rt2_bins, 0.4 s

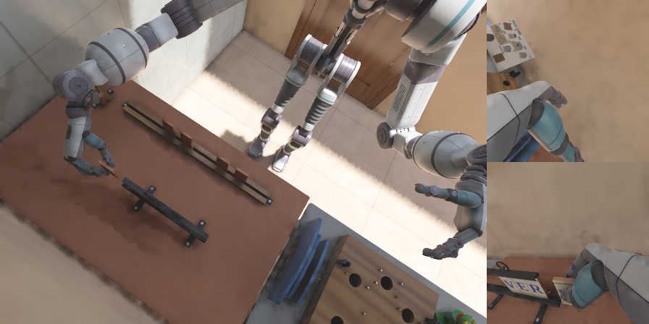R 821 -437 137, 5 67 -74, 100 -7 0, 4, tips 21 43 153, 29 66 155, 6 67 154. L 582 365 433, 58 -81 -7, -79 -59 16, 119, tips 21 13 152, 30 -130 154, 6 -130 154. Base. Camera 911 -35 977, -38 -5 -92, -48 86 15

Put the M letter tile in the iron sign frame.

0 130 136 127 143 125 124 255 128 128 128 128 128 128 128 128 128 128 128 128 128 128 128 0 128 128 128 128 128 128 128 128 128 128 128 128
